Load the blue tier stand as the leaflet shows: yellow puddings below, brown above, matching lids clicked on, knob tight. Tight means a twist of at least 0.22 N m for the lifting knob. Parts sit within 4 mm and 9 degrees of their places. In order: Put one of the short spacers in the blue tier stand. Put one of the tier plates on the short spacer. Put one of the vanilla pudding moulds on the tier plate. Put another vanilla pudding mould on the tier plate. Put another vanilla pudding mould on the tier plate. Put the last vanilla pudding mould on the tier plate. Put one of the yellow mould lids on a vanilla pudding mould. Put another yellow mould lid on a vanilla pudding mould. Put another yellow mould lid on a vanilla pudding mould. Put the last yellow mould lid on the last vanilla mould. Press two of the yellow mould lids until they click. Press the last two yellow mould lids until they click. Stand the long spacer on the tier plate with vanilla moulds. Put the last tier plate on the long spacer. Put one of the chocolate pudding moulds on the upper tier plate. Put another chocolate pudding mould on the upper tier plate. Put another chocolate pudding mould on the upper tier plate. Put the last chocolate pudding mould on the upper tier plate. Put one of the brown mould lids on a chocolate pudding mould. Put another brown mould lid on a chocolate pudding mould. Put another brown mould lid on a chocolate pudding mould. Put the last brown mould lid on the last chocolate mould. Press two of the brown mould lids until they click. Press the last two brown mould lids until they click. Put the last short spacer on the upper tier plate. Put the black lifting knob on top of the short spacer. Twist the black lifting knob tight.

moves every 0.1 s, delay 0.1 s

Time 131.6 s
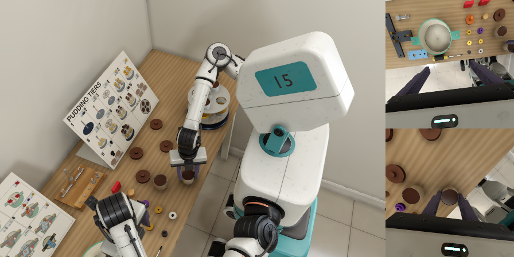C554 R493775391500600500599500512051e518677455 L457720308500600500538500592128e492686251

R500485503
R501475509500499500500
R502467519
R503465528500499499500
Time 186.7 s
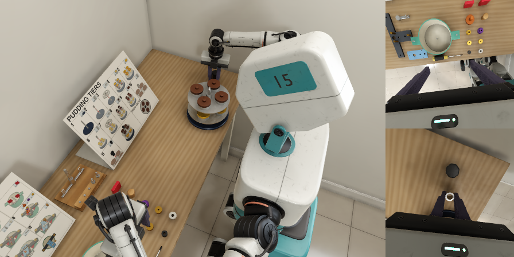C554 R523769522500600500597500477025e595695500 L457720308500600500538500592128e492686251

R498450491e499489499
R497451486e497489499
R496453479e495488499
R495459470e496486498
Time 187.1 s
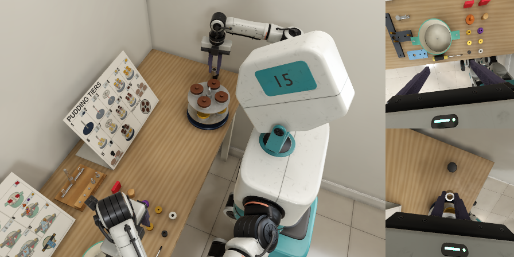C554 R522747517500600500597500477025e594690499 L457720308500600500538500592128e492686251

R494467463
R492475457
R491483452
R491489451
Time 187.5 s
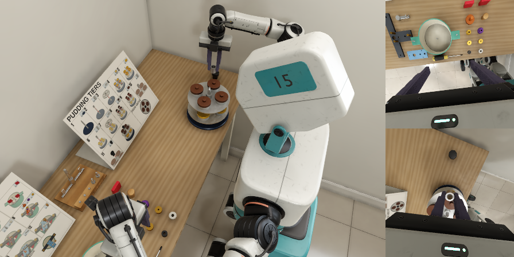C554 R519734500500600500597500477025e591685498 L457720308500600500538500592128e492686251

R492493453
R493498462
R495503474
R497505486
